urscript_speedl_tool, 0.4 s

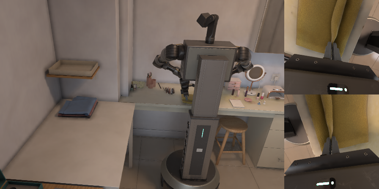R 656 1029 1911, -23 95 22, 4 -22 98, 4. L 458 1028 1928, 25 95 20, -4 22 -98, 4. Base. Camera 1062, 1 46 89, 100 -3 0

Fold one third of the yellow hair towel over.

speedl(in_tool([0.001, -0.006, -0.006, 0.17, -0.01, 0.03]), a=5) # right
rq_move(250) # right
speedl(in_tool([0.003, 0.005, -0.003, -0.15, -0.01, -0.04]), a=5) # left
rq_move(255) # left
set_base([0.000, 0.000, 0.000])
